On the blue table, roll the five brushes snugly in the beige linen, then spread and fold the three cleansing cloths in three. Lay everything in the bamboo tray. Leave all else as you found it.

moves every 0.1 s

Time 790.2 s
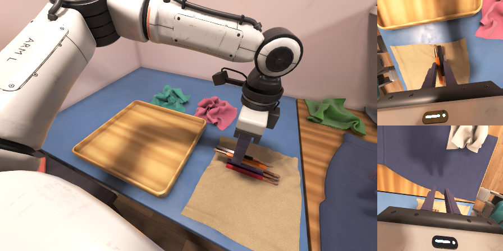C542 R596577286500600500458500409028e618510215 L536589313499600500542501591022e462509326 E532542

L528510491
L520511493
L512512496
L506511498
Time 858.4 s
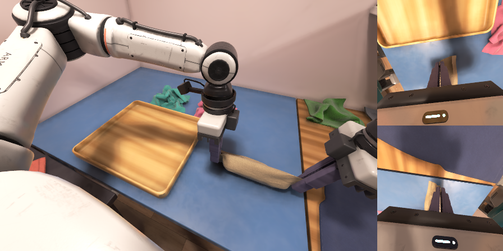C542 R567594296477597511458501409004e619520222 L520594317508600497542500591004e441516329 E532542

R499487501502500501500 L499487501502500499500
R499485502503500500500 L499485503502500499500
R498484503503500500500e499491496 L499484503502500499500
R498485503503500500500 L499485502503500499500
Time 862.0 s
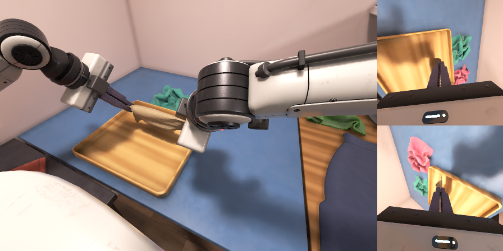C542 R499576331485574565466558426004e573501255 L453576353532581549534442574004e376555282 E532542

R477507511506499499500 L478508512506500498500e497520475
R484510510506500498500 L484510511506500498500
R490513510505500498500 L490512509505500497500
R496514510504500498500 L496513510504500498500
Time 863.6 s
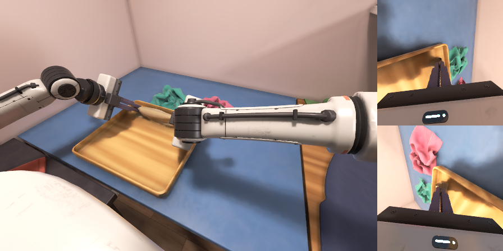C542 R498592353494566575470571436004e564524267 L452593375537571560530430564004e376557280 E532542

R504504509500501499500 L503504508
R503504507 L503504506
R502503505e501509501 L502502505e500492505
R501501502e502508501 L502501502
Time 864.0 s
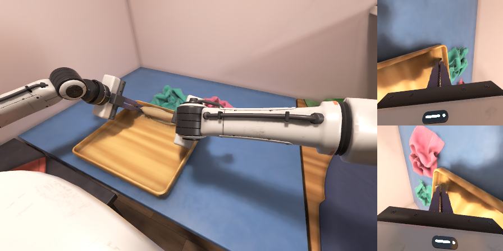C542 R499594356495566575471571436004e564527267 L453594378537570561530429564004e376554283 E532542

hold
L500500500
hold
hold
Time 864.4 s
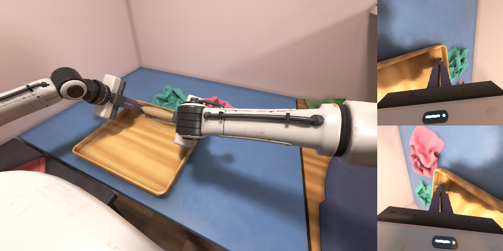C542 R499594356495566575470571436004e564528268 L453594378537571560530429564004e376553283 E532542

hold
hold
R500500500500500500514 L500500500500500500514
hold
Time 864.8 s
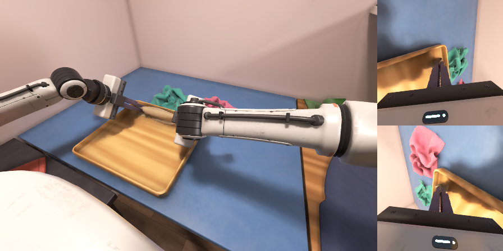C542 R499594356495566575470571436004e564528267 L453594378537571560530429564004e376553283 E532542

hold
hold
hold
hold
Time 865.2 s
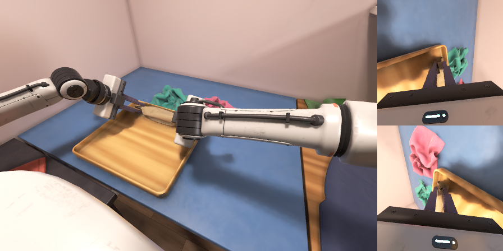C542 R500594356495566575470571436018e564528268 L453594378537571560530429564018e376553283 E532542

hold
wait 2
R501499499 L498499500
R502498497 L497498499
R503496495 L495496499
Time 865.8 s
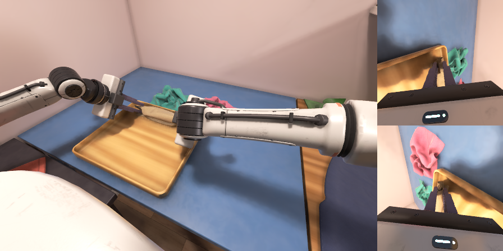C542 R500593355495566575470571436018e565527267 L452594377537571560530429564018e376554283 E532542

R504495494 L493495498
R504494492499500500500 L491494497
R504492490 L491492495499500500500
R504490488499500501500 L491489493
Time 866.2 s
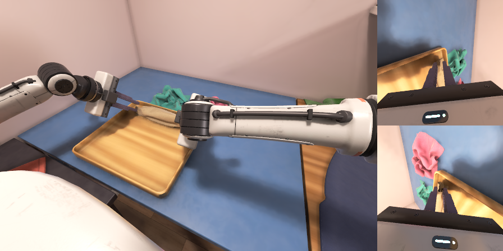C542 R502590351495566575470570435018e568525266 L448590376537571560530430565018e375555280 E532542

R503488486498500501500 L492488491498500501500
R504487484497501501500 L492487490497500501500
R506487483496501501500 L492486490496500501500
R512487481494501501500 L493486490495500502500
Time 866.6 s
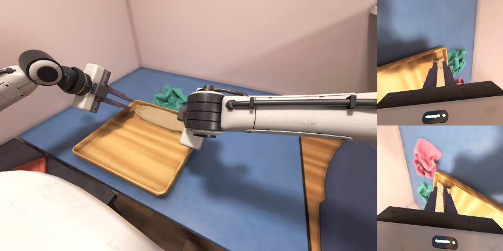C542 R504584344494570571468566432018e573520264 L445584371536574556531434568018e375556278 E532542

R518487479492501501503 L495487490494500503503e502498508
R525488477490501502500 L498488490493500504500
R530489476489502502505e528486482 L499489491492500504505
R534490474488502502500 L500489491491500504500
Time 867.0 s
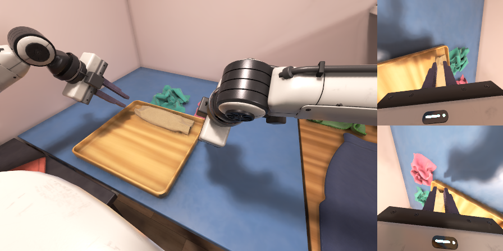C542 R516579334494579560465555424023e584515257 L444579367532582548534443575023e376553282 E532542

R534489474487502501500 L500489491491500505504
R535490474487502501500 L500490492491500505500
R535491474487502501503 L501491492491500504500
R536492475488502501500 L503492494492500504500
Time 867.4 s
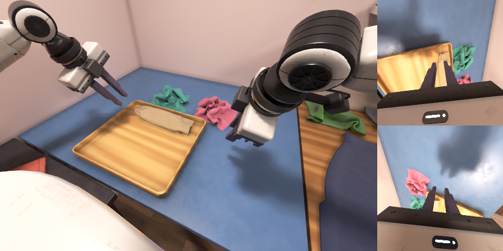C542 R532574322493589545462539416026e596512249 L444575363526590536537456582025e378547290 E532542

R537493476490502500500e522497479 L504493498493500504500
R538495477490502500500e520497478 L506495500494500504500
R538496477490501500500e519500479 L507495500495500503503
R539496478491501499500e518501479 L508496501495499503500
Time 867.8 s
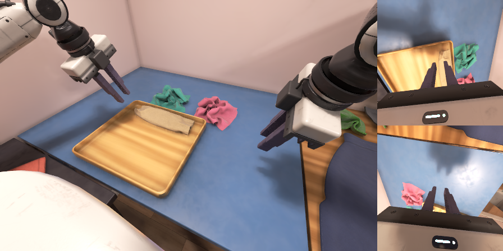C542 R548572312494595532460527412026e605512239 L447572363521594528540466585026e382541297 E532542

R539496478491501499503e516501480 L508496501495499503504
R538496477491501499500 L508496501495500503500
R537496478491501499500 L508495501496500503500
R536496479492501499500 L507496501496500503500
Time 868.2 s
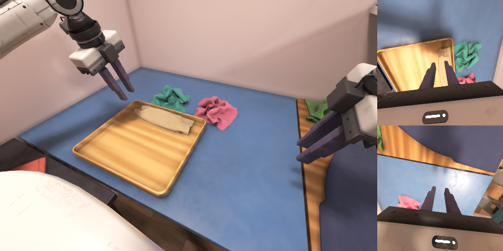C542 R565570302495598519459516410029e612513230 L450570363516596521541474588029e386535303 E532542

R532496481493501500500 L507496501496500503500
R524497485494501500500 L505497501497500502500
R517498490495501499500e502497493 L503498501498500501500
R509499495 L501499501499500501500
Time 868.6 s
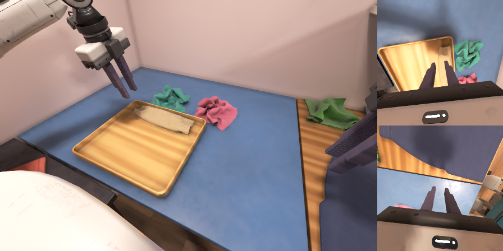C542 R575568296495599512458509410029e616513224 L452569364514598516541479589029e390531307 E532542

hold
hold
hold
R494502505501500501503 L500502501500500500503
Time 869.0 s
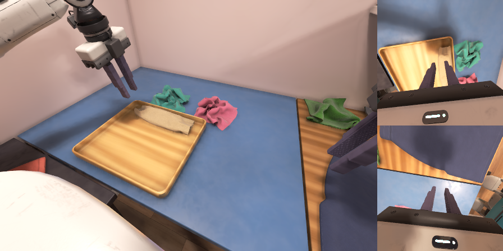C542 R575569296495599512458509410029e616513224 L452569364513598517541479589029e390531307 E532542

R487503510501499503510 L500504502499500500507
R478504516502499505500 L499506504498500500500
R472505521503500506514 L499507505498500500509
R467506524503500507500 L498507506498500501500
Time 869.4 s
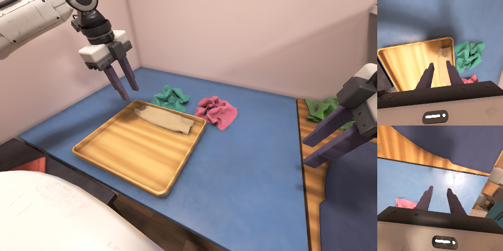C542 R565571304488598515458508410046e613515230 L452571366513598514541482589041e391530308 E532542

R465506526504499507508e488504521 L498508507498500501504
R464507526504499507500e488504520 L498509507498500501500
R464507526504499508507e488507520 L498509507497500501505
R464507527504499508500 L499509507
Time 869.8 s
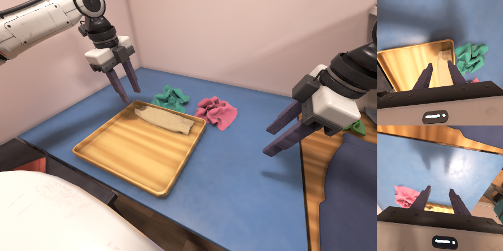C542 R548574316476595519458508409061e607518240 L451576369511599510542486590050e393530310 E532542

R464506527504500508507 L499509507498500500504
R464506526504500508500 L498509506498500501500
R465507526504499507500 L498509506498500501500
R465508526503499506500e480510520 L499509505498500500500
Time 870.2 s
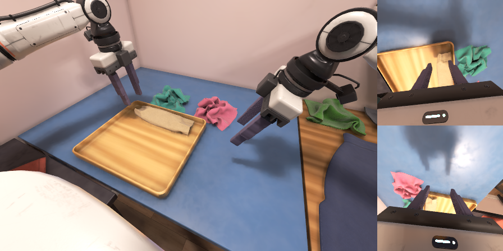C542 R532577327466591523459508409068e600523249 L450580372511599506542490590054e395529312 E532542

R465509526503500506500e478509520 L499510505498500500500
R465510525502500506500e477511519 L499510504498500500500
R466510525502500506500e475512519 L500510504498500500500
R466510525502500505500e473513518 L500510504
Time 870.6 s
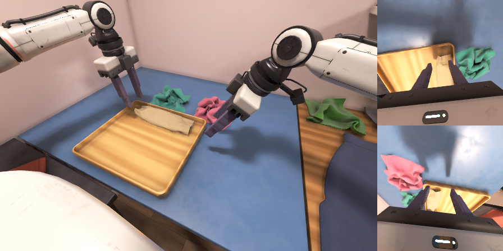C542 R517581338458587525458506409068e589528258 L450584373511599503542493591054e396529313 E532542

R467510524502500505500e472513517 L500510503499500501500
R471510521502500505500e475510513 L500510503498500501500
R476510518501500504500 L500510502
R483511513501500502500 L500510501
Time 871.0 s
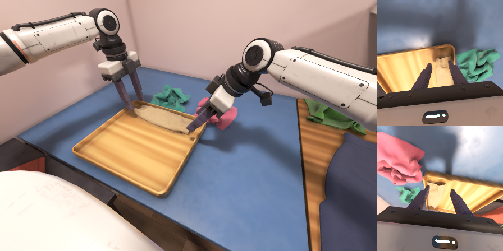C542 R504586347452584526458504409068e576533265 L450588374510600501542495591054e398530315 E532542

R488511508 L500510501e499499499
R493511505 L500510501
R494511504 L500510500
R495511504 L500511500
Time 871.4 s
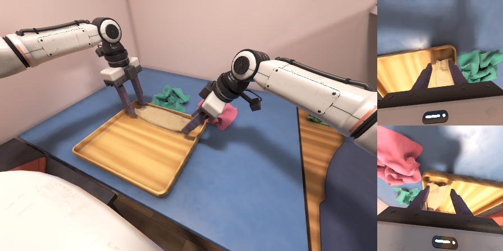C542 R501591349453584526458505409068e572536267 L450593375510600501542495591054e398530315 E532542

R495511503 L500510500
R495510503 L500509500
R495509503 L500509500
R497507502 L500507500
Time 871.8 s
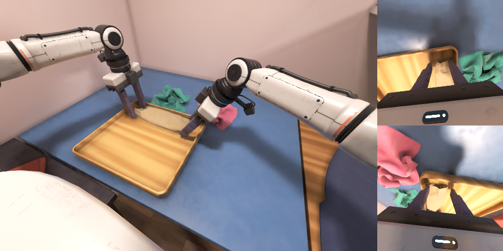C542 R499595350453584526458505409068e569539267 L450597375510600501542495591054e398531315 E532542

R498505502 L500504500
hold
R499501500
L500500500
hold
R500500500500500500495 L500500500500500500495
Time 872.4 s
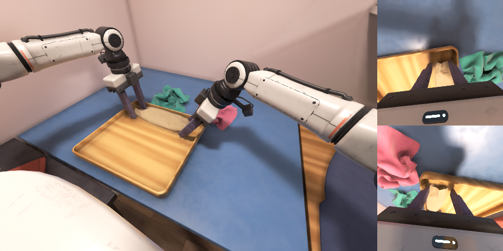C542 R499596351453584527458505409068e568540268 L450598375510600501542495591054e397532315 E532542

hold
hold
hold
L500500500500500500495
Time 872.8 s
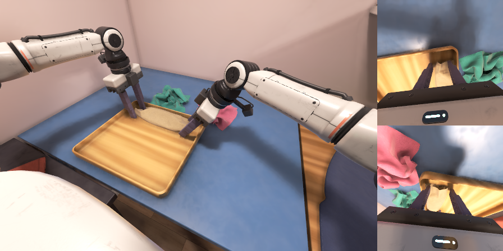C542 R499596351453584527458505409063e568540268 L450598375510600501542495591044e397532315 E532542

R500500500500500500495
L500500500500500500495
R500500500500500500495
L500500500500500500495
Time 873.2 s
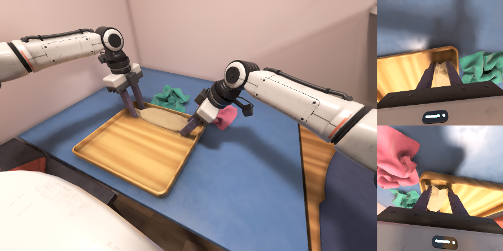C542 R499596351453584527458505409053e568540268 L450598375510600501542495591034e397532315 E532542

R500500500500500500495
L500500500500500500495
R500500500500500500495
L500500500500500500495
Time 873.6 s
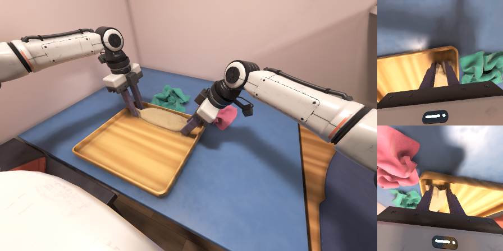C542 R499596351453584527458505409043e568540268 L450598375510600501542495591024e397532315 E532542

R500500500500500500495
L500500500500500500495
R500500500500500500495
L500500500500500500495
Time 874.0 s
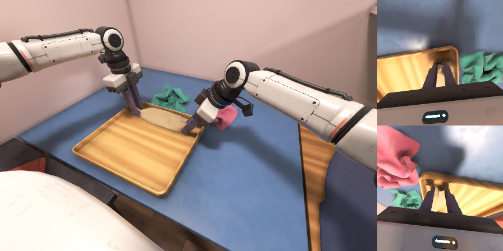C542 R499596351453584527458505409033e568540268 L450598375510600501542495591014e397532315 E532542

R500500500500500500495
L500500500500500500496
R500500500500500500495
L500500500500500500497
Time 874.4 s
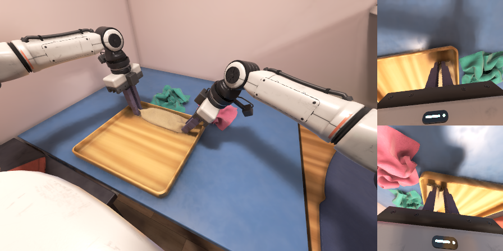C542 R499596351453584527458505409023e568540268 L450598375510600501542495591006e397532315 E532542

R500500500500500500495
L500500500500500500497
R500500500500500500495
hold
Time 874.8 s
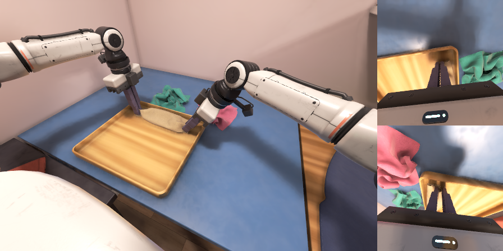C542 R499596351453584527458505409013e568540268 L450598375510600501542495591004e397532315 E532542

R500500500500500500496
hold
R500500500500500500497 L500500500500500500505
hold
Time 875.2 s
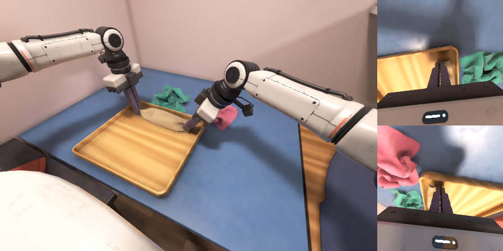C542 R499596351453584527458505409003e568540268 L450598375510600501542495591004e397532315 E532542

R500500500500500500497
hold
hold
R500500500500500500505
hold
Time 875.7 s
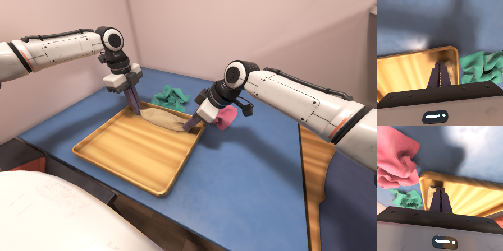C542 R499596351453584527458505409003e568540268 L450598375510600501542495591004e397532315 E532542

hold
hold
hold
R500499499500500500492 L499499499500500500492
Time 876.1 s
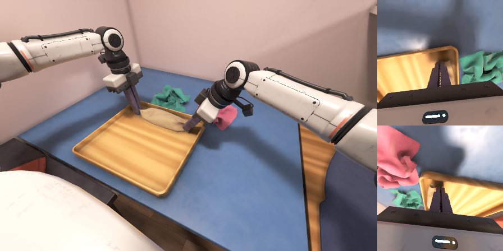C542 R499596351453584527458505409003e568540268 L450598375510600501542495591004e397532315 E532542

R500498498 L499498499
R499497498 L499496498
R499496497 L498495497
R499494496 L497494496
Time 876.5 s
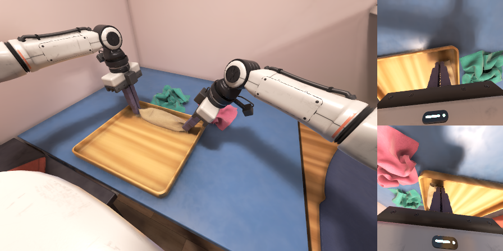C542 R498595350453584527458505409003e569539267 L450596374510599502542494591003e396532314 E532542

R499494496 L498494496
R498494495 L498494495
R497493494 L497493495
R498493494 L497492494
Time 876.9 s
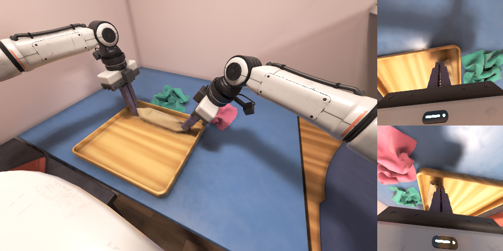C542 R497592348453584527458505409003e571537267 L448593372510600502542494591003e395532312 E532542

R498494494 L497493494
R498493494 L497494494
R497493494 L496494493499500500500
R497493494 L497493493
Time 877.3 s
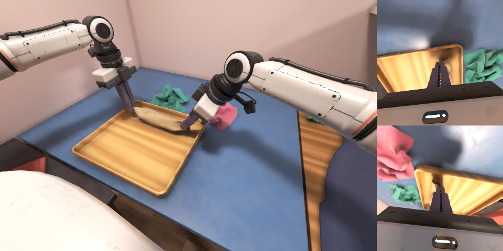C542 R496589345453584527458505409003e573535266 L447591369510600501542495591003e393532310 E532542

R498494494 L497493494
R498494494 L497493495
R498495495 L498494495
R498496496e501493499 L498496496
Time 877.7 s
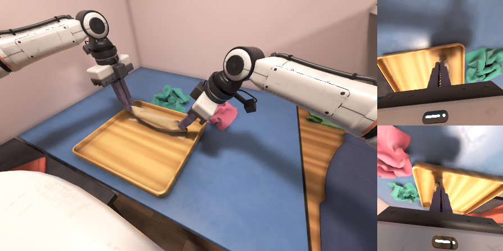C542 R495586342453584527458505409003e574533266 L446588366510599501542495591003e391533309 E532542

R499497498 L498497497
R500498499
hold
hold
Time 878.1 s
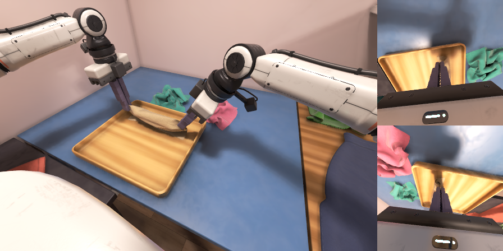C542 R495585342452584527458505409003e574531265 L445586366510599501542495591003e391533309 E532542

hold
hold
hold
hold
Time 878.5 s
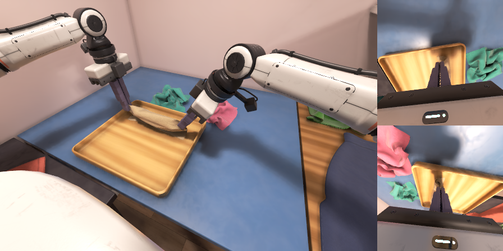C542 R495585342452584527458505409003e574532265 L445586366510600501542495591003e391533309 E532542

hold
hold
hold
hold
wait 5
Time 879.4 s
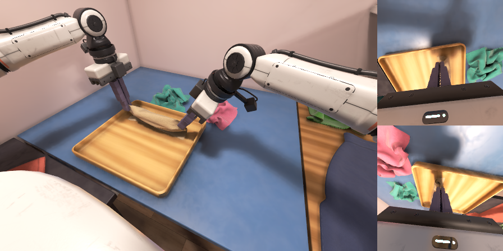C542 R495585342452584527458505409003e574532265 L445586366510600501542495591003e391533309 E532542

R501494498 L501494498
R502487497 L502487496
R504480495 L505480494
R507476494 L508476492e502491501
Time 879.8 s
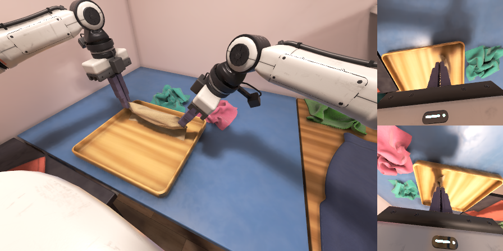C542 R496580341453584527458505409003e576529265 L447581364510599501542495591003e391532309 E532542

R514477491 L513477490
R520481489499500499500 L519481488
R526489488 L527488487
R531493487499500498500 L531493487
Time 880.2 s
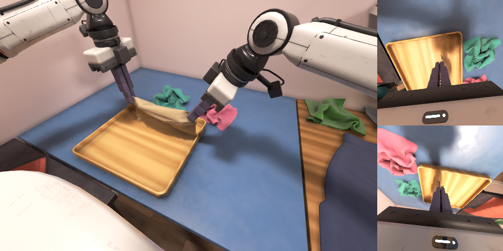C542 R504573336454584527458505409003e583525261 L455574359510600501542495591003e394528311 E532542

R534496486499500498500 L534497486
R534497486498500498500e524496484 L535498486
R535498486498500498500e522495484 L535498486e515487509
R535498487499500498500e522497483 L535497486
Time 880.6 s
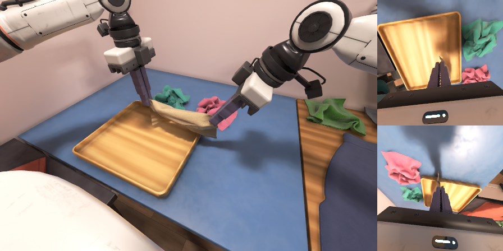C542 R520571330456586525458505410003e594524254 L470572353509600501542495591003e401524316 E532542

R535498487499500498500 L535497487
R536498487498499497500 L535498488
R536498489 L535498489
R536499491499500498500 L536499490
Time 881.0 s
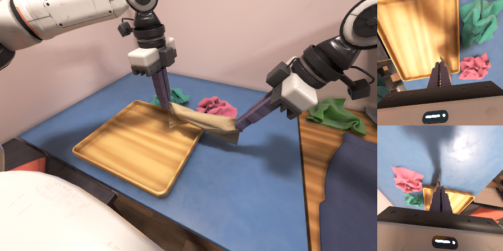C542 R536570325459588524458505409003e603524246 L486571348510600501542495591003e411519321 E532542

R536500492499500498500e514499485 L537499493
R536500494499500498500e513498484 L537500495
R538500495499501498500 L537500495e530488507
R538500495499501498500 L537500495
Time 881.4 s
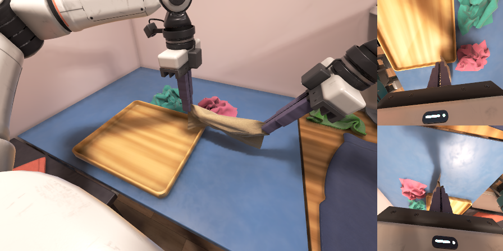C542 R552570322461589523458505409003e610524239 L503571345509600500542496591003e424514325 E532542

R537500495499500498500 L537499495
R537500495499500498500 L537500495
R536501496499500498500 L536501496
R534502496499500498500 L534502496
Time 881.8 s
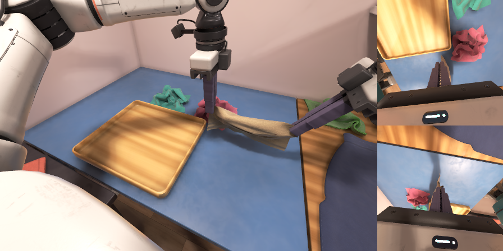C542 R568570320463590522458505409003e613526234 L519571343509600501542496591003e439511328 E532542

R529506498499500498500 L529505498e527498501
R524509500 L524508500e521499500
R518512500 L518512500e515503501
R512514499 L511515499e509505502
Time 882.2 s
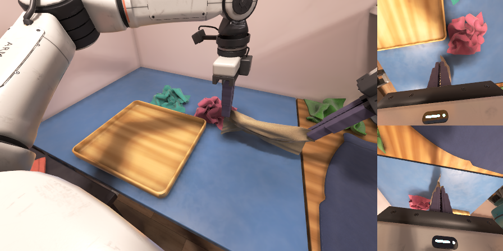C542 R579574319465591521458505409003e615528232 L530575342510600501542495591003e450512328 E532542

R505516496 L505515496
R500516492 L500515492
R496515488 L496515488
R494514486499500500500e506503489 L493515486499500500500
